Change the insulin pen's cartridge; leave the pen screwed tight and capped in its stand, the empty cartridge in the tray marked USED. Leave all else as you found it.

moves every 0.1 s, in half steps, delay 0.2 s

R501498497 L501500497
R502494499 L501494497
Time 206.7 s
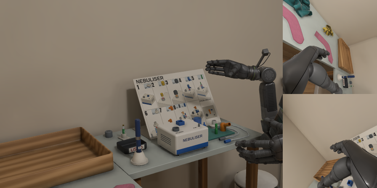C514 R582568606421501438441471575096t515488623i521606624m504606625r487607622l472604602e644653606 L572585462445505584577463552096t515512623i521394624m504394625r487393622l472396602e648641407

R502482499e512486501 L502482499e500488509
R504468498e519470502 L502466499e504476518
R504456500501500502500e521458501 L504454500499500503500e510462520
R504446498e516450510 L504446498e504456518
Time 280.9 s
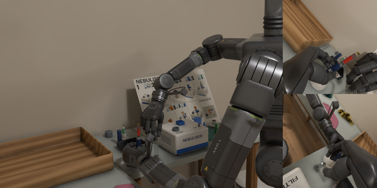C514 R511625573499600497447497415032t515524624i524570625m507570625r490540566l479539559e583548632 L493634564524510597597500476013t516468624i524441626m507440625r490457556l478458551e537619443

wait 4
R498498497
hold
hold
hold
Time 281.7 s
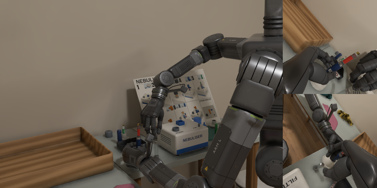C514 R511623573499600497447497415032t515524624i524570625m507570625r490540566l479539559e584547632 L493634564524510597597500476013t516468624i524441626m507440625r490457556l478458551e537619443

R498484497t500502500i500498500m500498500
R492464495501498502500t500504499m500498499r500500499e493478497
R486432492503496501500t500501500m500498500r499500500e496462498
R479412489503494501500t500503500i499498500m500498500e492458495
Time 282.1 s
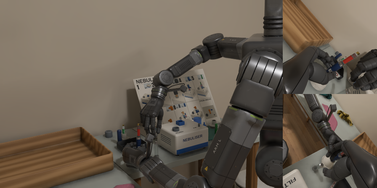C514 R510620572499600497447497415028t515525624i524569625m507569625r490540566l479539559e583545632 L493634565524510597597500476013t516468624i524441626m507440625r490457556l478458551e537619443

R467414485503494501500t501507499i499496499m499496499r500500498l500500498e478462488 L499500498
R455440481503494501500t500501500i500499500m500499500r501500500l501500500
R443476476503492501500t500497500i500501500m500501500l500500501 L498500501
R439512474503492501500t499496501r500500501
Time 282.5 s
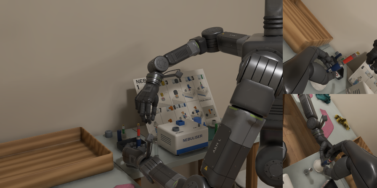C514 R505606570498600499450498413021t515530623i523566625m506566625r490540565l479539558e581539631 L493634565524510597597500476013t516468624i524441626m507440625r490457556l478458551e537618443

R454540479503494501500
R474548488
R491544496
R500534500500500500500e492514495
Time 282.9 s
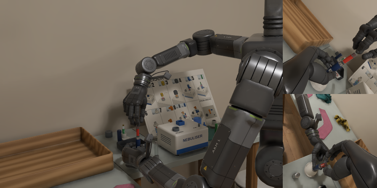C514 R494611566498600501454500411026t515526624i523567625m506567625r490540566l478539560e569543624 L492634565524510597597500476013t516469624i524441626m507440625r490457556l478458551e536618443

R503520501
hold
hold
hold
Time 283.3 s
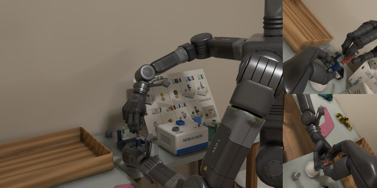C514 R494616566499600501454500411026t515526624i523567625m506567625r490540566l478539560e568545624 L493634565524510597597500476013t516469624i524441626m507440625r490457556l478458551e536618443

hold
hold
hold
R502496499
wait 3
L502496499
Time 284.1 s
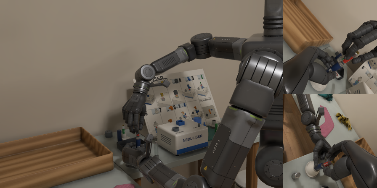C514 R494616566499600501454500411026t515526624i523567625m506567625r490540566l478539560e568545624 L493634565524510597597500476013t516469624i524441626m507440625r490457556l478458551e536618443

L502494499t499482494i498510496m499507497
Lt500494498i499503499m500502499
Lt500501500i500499500m500499500
R502498499 Lt500501500i500499500m500499500
Lt500501500i500498500m500498500
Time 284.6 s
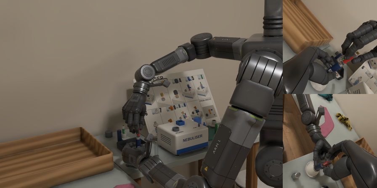C514 R494616566499600501454500411026t515526624i523567625m506567625r490540566l478539560e568545624 L493634565524511596597500476015t516470624i524440626m507439625r490457556l478458551e537619443

Lt500502500i500498500m500498500
Lt500505500i500493500m500494500r500501501l500501501
Lr500500503l501503503
Lt499502500r500501505l500501504
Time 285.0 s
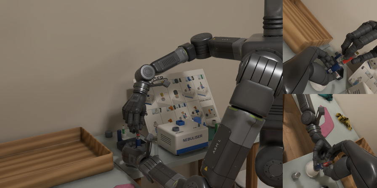C514 R494616566499600501454500411026t515526624i523567625m506567625r490540566l478539560e568545624 L493634565524510597597500476022t516473625i524436626m507436625r490457556l478458551e537619443

Lr500503505l500501503
Lt499499500r500502505l501501505
Lt500499500r500501504l501501504
Lr500500502l501500504
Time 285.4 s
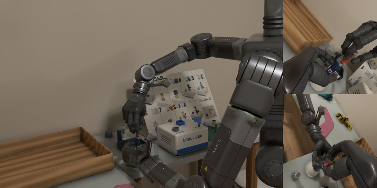C514 R494616566499600501454500411026t515526624i523567625m506567625r490540566l478539560e568545624 L493634565524510597597500476028t515475625i524432626m507432626r490459561l478460555e537619443

Lr500500502
hold
hold
hold
hold
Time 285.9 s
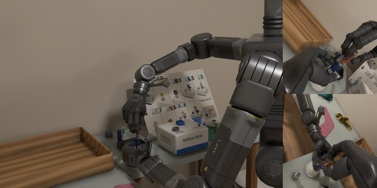C514 R494616566499600501454500411026t515526624i523567625m506567625r490540566l478539560e568545624 L493634565524510597597500476027t515474625i524432626m507432626r490460566l479461560e537619443

L503498498
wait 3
L501492502
L499486503t500496500i500505500m500503500
L499488503t500494500i500507500m500506500
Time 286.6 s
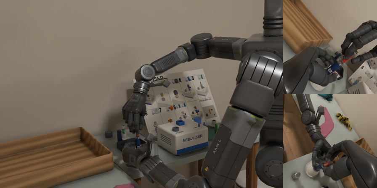C514 R494616566499600501454500411026t515526624i523567625m506567625r490540566l478539560e568545624 L493634565524510597597500476027t515474625i524432626m507432626r490460566l479461560e537619443

Li500507500
Lt500495500i500507500m500506500
Lt500500499i499503500m500506500
Lt500497499i499504499m499501499
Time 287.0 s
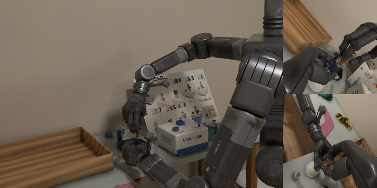C514 R494616566499600501454500411026t515526624i523567625m506567625r490540566l478539560e568545624 L493632565524511597597500476016t515470625i524439626m507438626r490460566l479461560e538619444

Lt501490497i499505498m499503498r500500499l500500499
Lt502482495i499507497m499505497r500500497l500500497
Lt502480494i498509497m500507497
Lr500500497l501500497
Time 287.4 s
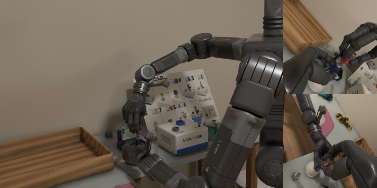C514 R494616566499600501454500411026t515526624i523567625m506567625r490540566l478539560e568545624 L493632565524510597597500476015t515470624i524440626m506440625r490460565l479461559e538619444

L502498499i498510496m500508496r500500497
Ll501499498
Lr500500497l500499498
hold
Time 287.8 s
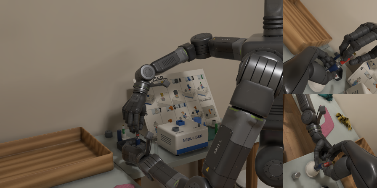C514 R494616566499600501454500411026t515526624i523567625m506567625r490540566l478539560e568545624 L493632565524510597597500476013t515469624i523440626m507440625r490460561l479461555e538619444

Lt501482494i499510497m499507497r500499497l500500498
hold
Lr500499498l500499498
hold
L502500499t502478492i497512496m499509496r500499499
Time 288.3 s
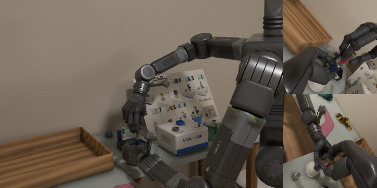C514 R494616566499600501454500411026t515526624i523567625m506567625r490540566l478539560e568545624 L493632565524510597597500476014t515469624i524440626m506440625r490459557l479460552e538619444

L502502499t502477492m499510496l500499499
L502504499r499499499
Lr499499499
hold
hold
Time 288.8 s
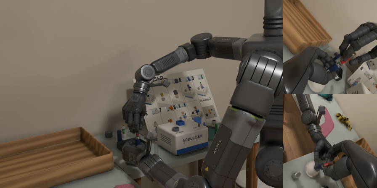C514 R494616566499600501454500411026t515526624i523567625m506567625r490540566l478539560e568545624 L493632565524510597597500476013t515468624i523440626m506440625r490457556l478458551e537619444

R498500504t500506500i500496500m500496500
R494500506
Rt500505500i500495500m500496500
Rt500505500i500495500m500496500
R500498500t500504500i500495500m500496500
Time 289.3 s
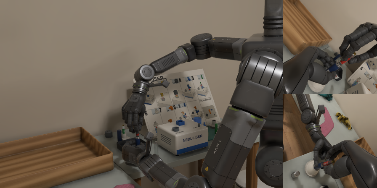C514 R493616567499600501454500411018t515531624i523564625m506564625r490540566l478539560e568545624 L493632565524510597597500476013t515468624i523440626m506440625r490457556l478458551e537619444

Rt500504500i500495500m500496500
Rt500505500i500495500m500495500
Rt500505500i500495500m500495500 Lt501477492i498513495
Rt500499500i500495500m500495500
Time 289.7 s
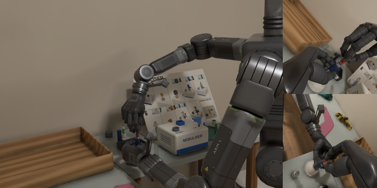C514 R493616567499600501454500411008t515535625i523558625m506559625r490540566l478539560e568545624 L493632565524510597597500476013t515468624i523440626m506440625r490457556l478458551e537619444

Rt500503499i500499499m500499500
Rt501509497i499497498m500498498r500500499l500500499
Rt501515495i499496498m499497498r500500497l501500497
Rt502517494i498493498m499494497
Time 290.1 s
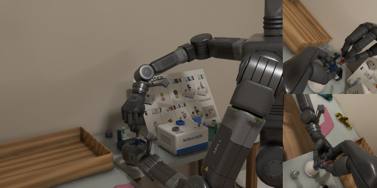C514 R493616567499600501454500411004t515536625i524555625m507556625r490540566l478539560e568545624 L493632565524510597597500476013t515468624i524440626m506440625r490457556l478458551e537619444

Rr500500497l501501497
Rt501514495i498492497r500500497l501500497
R501496497r500500497l500500498 Lt500477492
R501494497r500500497l500500498
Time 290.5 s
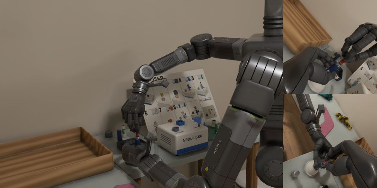C514 R493616567499600501454500411002t515539624i523556626m506555625r490540562l479540556e568545624 L492632565524510597597500476013t515468624i524440626m506440625r490457556l478458551e537619444

R502492499r500500497l500500498
R502490499
R500488500r500501498l500501498
R499486498
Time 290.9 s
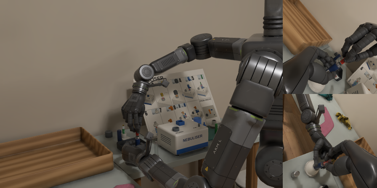C514 R493616567499600501454500411002t515539624i523555625m506555625r490540559l479539553e568545624 L492632565524510597597500476013t515468624i524440626m506440625r490457556l478458551e537619444

R501484497
R501484497r499501499l500501499
R502482499
R502480499
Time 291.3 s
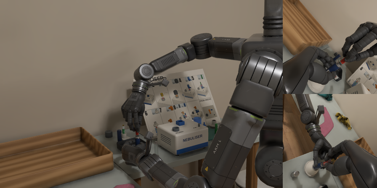C514 R493615567499600501455500411002t515539624i523555625m506555625r490541557l478541552e568545624 L492632566524510597597500476013t515468624i524440626m506440625r490457556l478458551e537619444

R502478499t501513495r500501499 Lt499477491m500509496
R502478499
R502480499
hold
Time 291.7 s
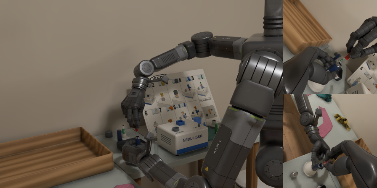C514 R493611567498600501454500411001t514539624i523555625m506555625r490542556l478541551e568543624 L493632565524510597597500476013t515468624i524440626m506440625r490457556l478458551e537619444

hold
hold
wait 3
R500500500
hold
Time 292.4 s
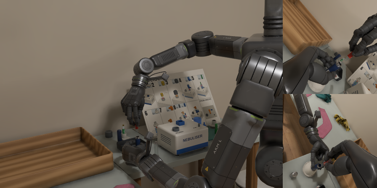C514 R493609567498600501454500411001t514539624i523555625m506555625r490542556l478541551e569542624 L493632565524510597597500476013t515468624i524440626m506440625r490457556l478458551e537619444

hold
hold
R500496512502504503500t502511496r500501500
R498496527504508507500t501510497m500495498
R494500548510518513500m500496498e527478516
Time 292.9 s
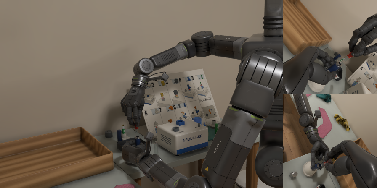C514 R493609567498600501454500411001t514539624i523555625m506555625r490542556l478541551e569543624 L493632565524510597597500476013t515468624i524440626m506440625r490457556l478458551e537619444

R491508562516528518500t501510497i499494498e531468516
R492514559521532522500t502511496i499495498e526460512
R493522546521532522500
R495526538522532520500m500497498
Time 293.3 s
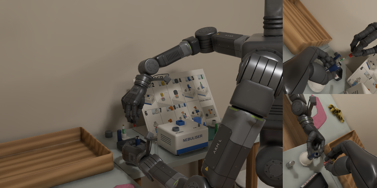C514 R491611580488598513439502421002t515539624i524555625m506555625r490543556l478541551e574537627 L493632566524510597597500476013t515468624i524440626m506440625r490457556l478458551e537619444

R498528532520530518500t501510497e503492501
R498526527520528518500e509530511
R496528528519528519500e514564515
R493528530522530520500e509576511
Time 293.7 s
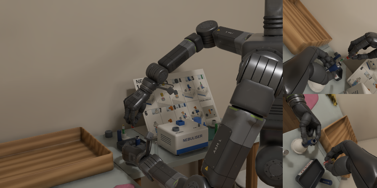C514 R490617587480593530424504435002t515539624i524556625m506556624r490543556l478541551e576535628 L493632565524510597597500476013t515468624i524440626m506440625r490457556l478458551e537619444

R492536536524534520500
R491544539526536519500
R490550534524532516500m500496499 L501504497
R492544529522526512500
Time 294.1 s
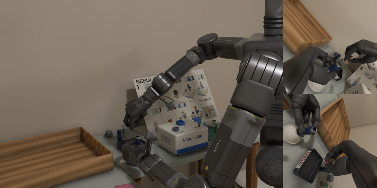C514 R489623594477586546412502452002t515539624i524556625m506556624r490543556l478541551e577546629 L493632566524510597597500476013t515468624i524440626m506440625r490457556l478458551e537619444

R495532519517518508500
R497520511510512505500
hold
R500500500
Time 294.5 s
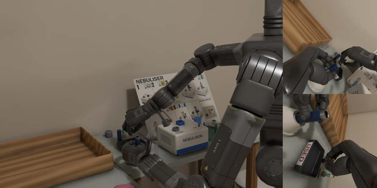C514 R487631600480577561405500469002t515539624i524556625m506556625r490543556l478541551e573558626 L493632565524510597597500476013t515468624i524440626m506440625r490457556l478458551e537619444

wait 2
R502506499
R503516498t501508497i499495498m500497498
R505528497
R504534495i499496499m500497499e493516493
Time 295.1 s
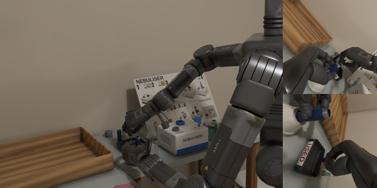C514 R487632600480576561405500469002t515539624i524556625m506556625r490543556l478541551e573559625 L493632565524510597597500476013t515468624i524440626m506440625r490457556l478458551e537619444

R503534493t501507498
R503530493
R504522491
R504518491l500500501
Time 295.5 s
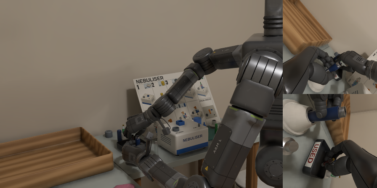C514 R488639600480576561405500469002t515539624i524556626m506556625r490543556l478541551e572562624 L493632565524510597597500476013t515468624i524440626m506440625r490457556l478458551e537619444

R504516491
R505516492t501504499i499497499m500499499r500500501
R503514493t500501500i500499500m500499500r500499500
R501510494t500499500i500501500m500499500r500500499l500500499
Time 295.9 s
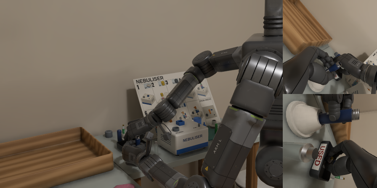C514 R488643598480576561405500469002t515539624i524556626m506556625r490543556l478541552e571565623 L493632565524510597597500476013t515468624i524440626m506440625r490457556l478458551e537619444

Rt500499500i500501500m500501500r500500499
Rt500499499i500502499m500503500
Rt500499500i500503500
Rt500495500i500507500m500506500r500500502l501500501
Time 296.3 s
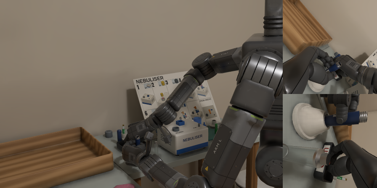C514 R489645597480576562405500469005t514536625i524557626m506556625r490543556l478541551e571567622 L493632565524510597597500476013t515468624i524440626m506440625r490457556l478458551e537619444

Rt501492500i500510500m500508500r500499504 Lt498478492
Rt501494500i500511500m501506500r500499503l501498505
Ri500509500r500498506l500499503
Rl501498504
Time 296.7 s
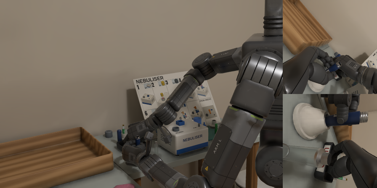C514 R489645597480576561405500469016t514531624i523562625m506563625r490542558l478541552e571567622 L493632565524510597597500476013t515468624i524440626m506440625r490457556l478458551e537619444

Rr500499505l501498503
Ri500500501r500500502l501499503
Rr500500502
R502492499499502498500i501498501
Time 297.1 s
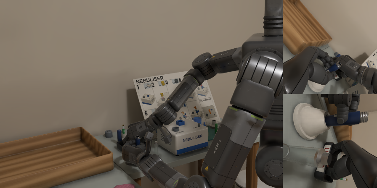C514 R489645597480576561405500469024t515528624i523570625m507566625r490540565l479538557e571567622 L493632565524510597597500476013t514468624i524440626m506440625r490457556l478458551e537619444

R501482497496508498500i501498500l500500501
R497462499489518497500i500497500
R493444504480530498500e497470507
R488436526471542499500i500498500l500501501e502466511
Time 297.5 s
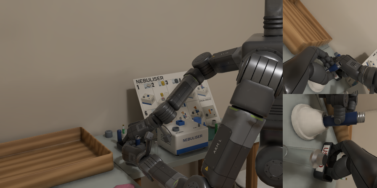C514 R489644597482577561404500471024t515528624i524568626m507566625r490540566l479538558e571566622 L493632565524510597597500476013t514468624i524440626m506440625r490457556l478458551e537619444

R478440551466550502500e507472512
R470446577461558505500e509480511
R467452591459562506500e508482509
R465460592459560506500t500498500i500502500m500502500
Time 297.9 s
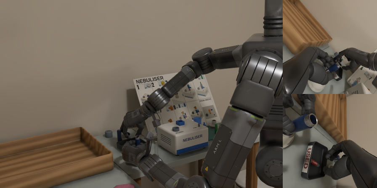C514 R487633602497588548400498498022t515528624i524565626m507566625r490540566l479539560e571561624 L493632565524510597597500476013t514468624i524440626m506440625r490457556l478458551e537619444

R467468591461558510500
R471486582465554512500t500498500i500502500
R475504574471550513500
R483514555478538514500
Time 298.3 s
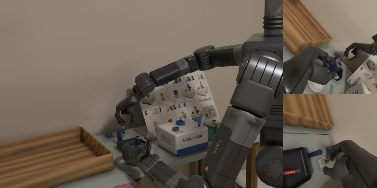C514 R479625621507598516410499544026t515527624i524567626m507567625r490540566l479539560e572559625 L493632565524510597597500476013t514468624i524440626m506440625r490457556l478458551e537619444

R488514538486528511500
R492508521493516507500
hold
hold
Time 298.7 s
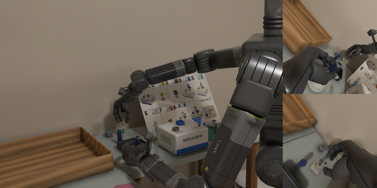C514 R476627631502600501424501564027t515526624i524568626m507568625r490540566l479539560e571562624 L493632566524510597597500476013t514468624i524440626m506440625r490457556l478458551e537619444

R502496499
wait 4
R501496497
hold
hold
hold
